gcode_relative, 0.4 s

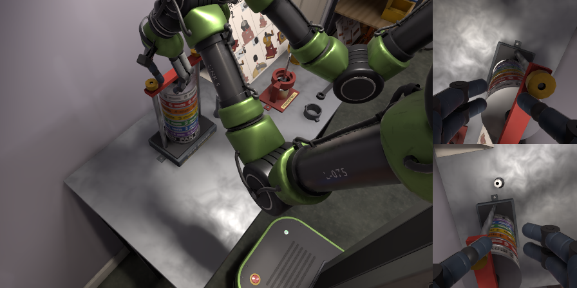R 555 -45 315, 0 0 -100, -100 5 0, 32, tips 0 -22 144, 12 27 146, -12 27 146. L 561 106 315, 0 0 -100, 98 22 0, 32, tips 0 22 144, 12 -27 146, -12 -27 147. Base. Camera 170 432 785, 34 -45 -82, -78 -62 2

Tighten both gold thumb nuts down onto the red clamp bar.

T1 G91 G1 X-4.8 Y13.1 Z0.0 A0.0 B0.0 C0.0 S37.2
T1 M100 (thumb) 0.0 -6.0 1.2
T2 G91 G1 X-8.2 Y10.3 Z-0.5 A0.0 B0.0 C0.0 S35.0
T2 M100 (thumb) 0.0 4.1 0.8
